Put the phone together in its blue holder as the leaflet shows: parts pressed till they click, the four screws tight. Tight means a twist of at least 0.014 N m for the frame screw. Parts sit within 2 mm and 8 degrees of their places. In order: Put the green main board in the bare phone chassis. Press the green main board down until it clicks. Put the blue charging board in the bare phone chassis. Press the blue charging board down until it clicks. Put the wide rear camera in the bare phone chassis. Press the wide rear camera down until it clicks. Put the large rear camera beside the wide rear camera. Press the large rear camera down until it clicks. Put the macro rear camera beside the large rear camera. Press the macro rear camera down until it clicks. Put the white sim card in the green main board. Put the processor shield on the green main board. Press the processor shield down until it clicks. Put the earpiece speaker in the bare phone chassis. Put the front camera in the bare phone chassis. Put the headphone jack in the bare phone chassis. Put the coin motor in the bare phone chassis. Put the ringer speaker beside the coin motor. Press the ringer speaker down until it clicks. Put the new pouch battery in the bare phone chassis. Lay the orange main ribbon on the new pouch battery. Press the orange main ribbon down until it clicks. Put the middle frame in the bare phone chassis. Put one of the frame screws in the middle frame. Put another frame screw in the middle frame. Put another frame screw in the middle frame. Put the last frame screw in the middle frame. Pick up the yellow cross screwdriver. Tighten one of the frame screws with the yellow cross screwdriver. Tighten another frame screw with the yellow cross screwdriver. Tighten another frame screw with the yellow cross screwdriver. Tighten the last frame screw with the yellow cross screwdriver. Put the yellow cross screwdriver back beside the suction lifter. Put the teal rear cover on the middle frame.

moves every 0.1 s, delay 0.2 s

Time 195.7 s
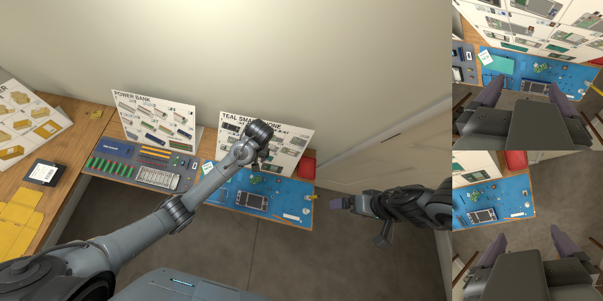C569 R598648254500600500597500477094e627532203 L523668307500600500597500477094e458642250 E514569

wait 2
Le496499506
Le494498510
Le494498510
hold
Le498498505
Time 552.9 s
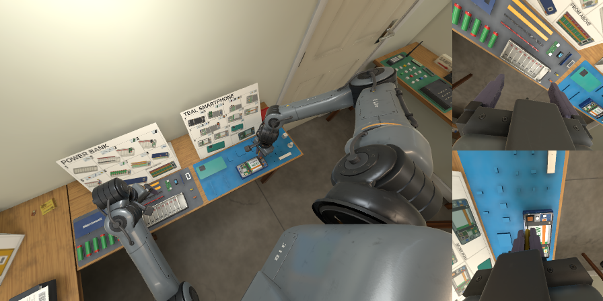C566 R545705334500600500556500417013e603588335 L421671267500600500561500579094e470643196 E448566

R500501500500513500500
R500501500500528500500
R500501500501540500500
R500501500501549500500
R500501500500553500500
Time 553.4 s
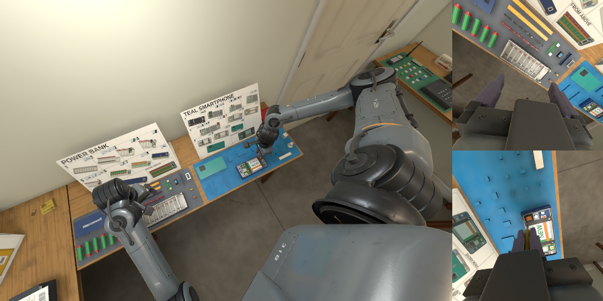C566 R545705335500600500513500401013e603588334 L421672267500600500561500579094e470643196 E448566

R500501501500554500500e499499501
R500501501500554500500
R500501500500553500500
R501501500501553500500
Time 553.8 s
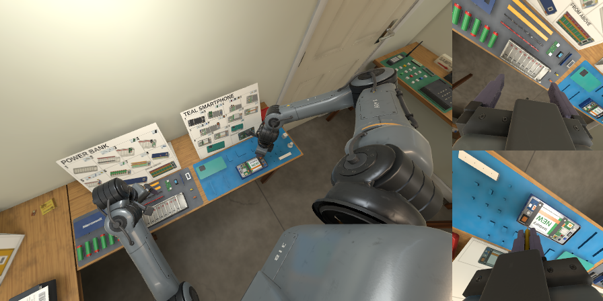C566 R545705335500600499436500423013e603588334 L421672267500600500561500579094e470643196 E448566

R501501500501553500500
R501501500500553500500
R501501500500553500500
R501501500500553500500
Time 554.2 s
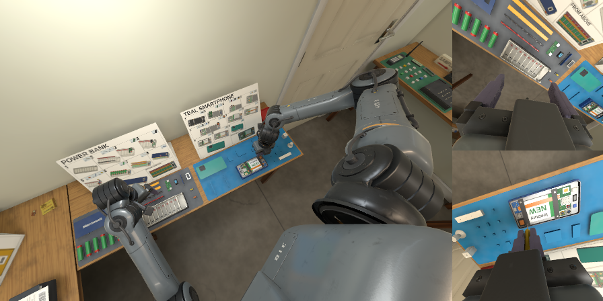C566 R545705335500600500400500493013e604588334 L421672267500600500561500579094e470643196 E448566

R501501500500553500500
R501501500500553499500
R501501500500553499500
R501501500500553500500
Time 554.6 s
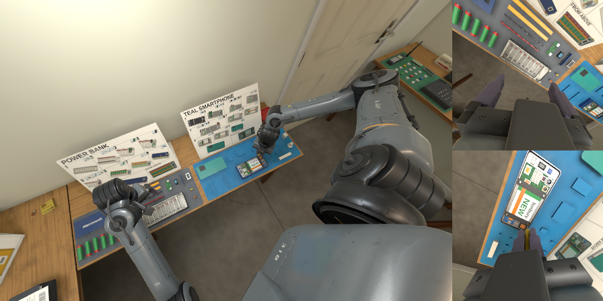C566 R545705335500600500420500560013e604589333 L421672267500600500561500579094e470643196 E448566

R501501499500553500500
R501501499500553500500
R500501499500553500500
R500501499500553500500
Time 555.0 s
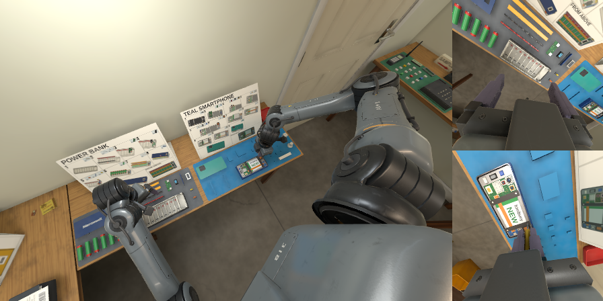C566 R545705335500600500498500600013e605590333 L421672267500600500561500579094e470643196 E448566

R500501499500553500500
R500501499499553500500
R500501500499553500500
R500501499500553500500
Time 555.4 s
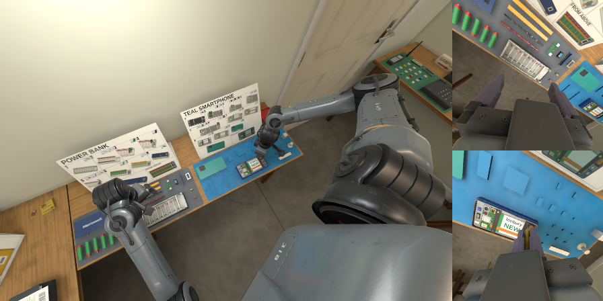C566 R545705334500600500564500577013e605591332 L421672267500600500561500579094e470643196 E448566

R500501499500552500500e499501500
R500501500500546500500
R500501500500537500500
R500500499500519500500
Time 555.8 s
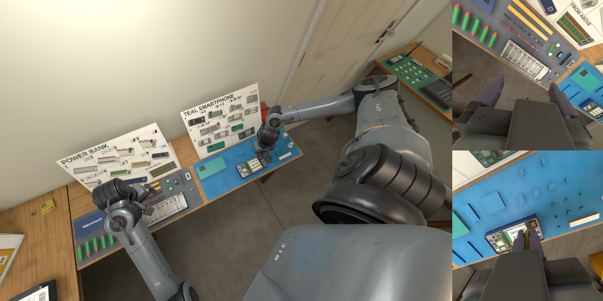C566 R545705334500600500600500505013e606591332 L421672267500600500561500579094e470643196 E448566

R500500500500502500500
R500499500
R500497500
hold
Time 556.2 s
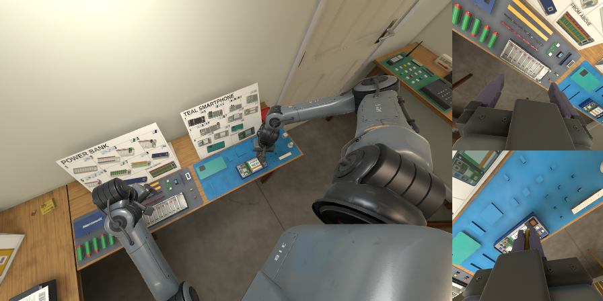C566 R545704334500600500600500497013e606591331 L421671267500600500561500579094e470643196 E448566

hold
hold
R500500500500486500500
R500500500500470500500
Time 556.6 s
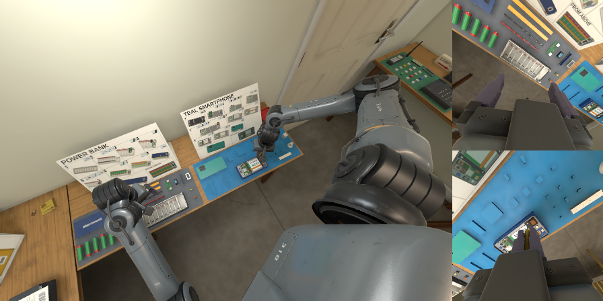C566 R545704334500600500600500497013e606591332 L421671267500600500561500579094e470643196 E448566

R500500500500458500500
R501500500500450500500
R501500500500446500500
R500500501500445500500
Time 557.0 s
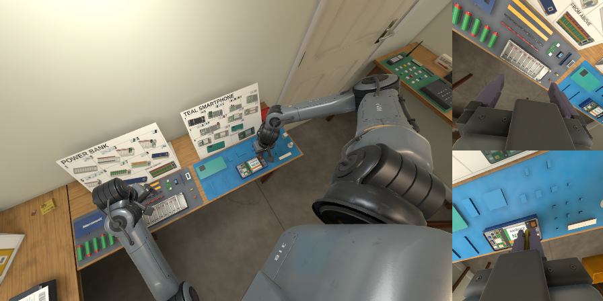C566 R545704334500600500584500554013e606590332 L421671267500600500561500579094e470643196 E448566

R500500501500445500500
R501500501500445500500
R501500501500445500500
R500500500501445500500
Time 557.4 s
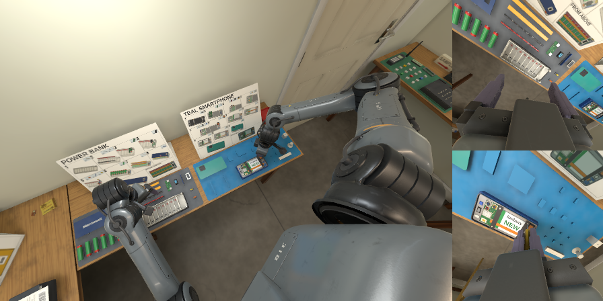C566 R545704335500600500516500599013e605589333 L421671267500600500561500579094e470643196 E448566

R500500500501445500500
R500500501500445500500
R499500501500445500500
R499500500500445500500
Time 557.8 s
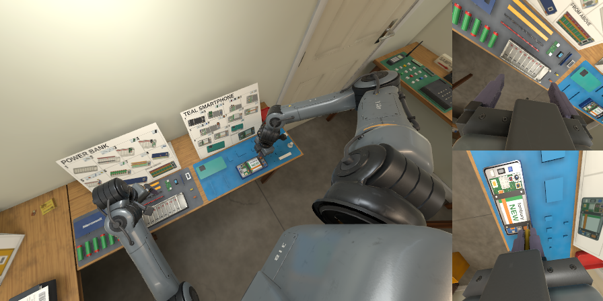C567 R545704335500600500430500571013e605589333 L421671267500600500561500579094e470643196 E448566

R499500500500445500500
R499500500500445500500
R500500500500445500500
R499499500500445500500
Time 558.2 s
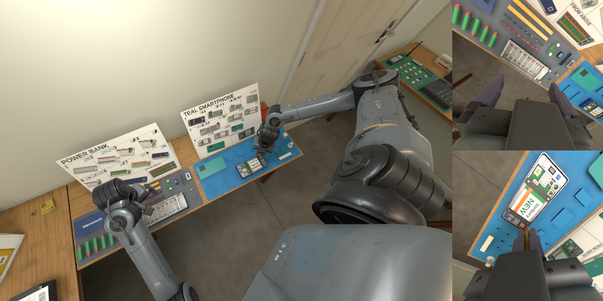C567 R545704335500600500400500505013e604589333 L421671267500600500561500579094e470643196 E448566

R499499500500445500500
R500500500500445500500
R500500500500445500500
R500500499500446500500
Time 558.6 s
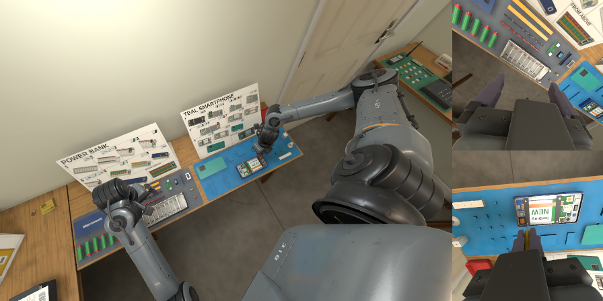C566 R545704335500600500429500429013e604588334 L421671267500600500561500579094e470643196 E448566

R500500499500452500500
R499500500500462500500
R500501500500479500500
R500501500500496500500
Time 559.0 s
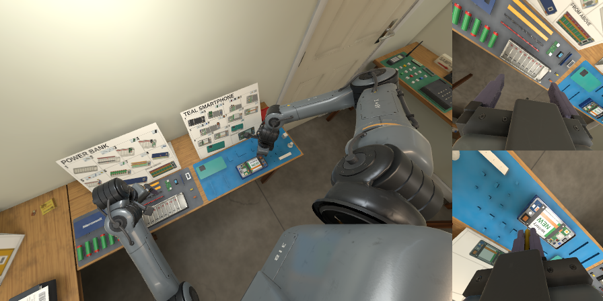C567 R545704335500600500493500400013e603588334 L421671267500600500561500579094e470643196 E448566

R501502500
R500503500
hold
hold
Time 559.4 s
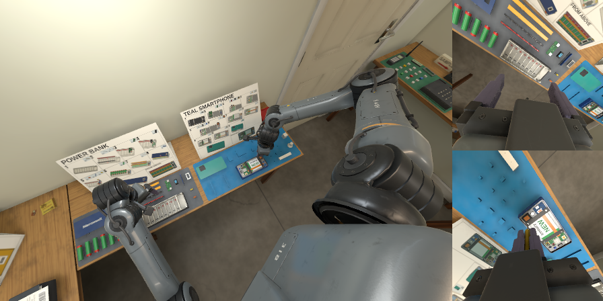C566 R545705335500600500497500400013e603588334 L421671267500600500561500579094e470643196 E448566

hold
R500502499500501500500
R500501499500502500500
R500501499500499500500
R500501498500497500500
R500501498500500500500
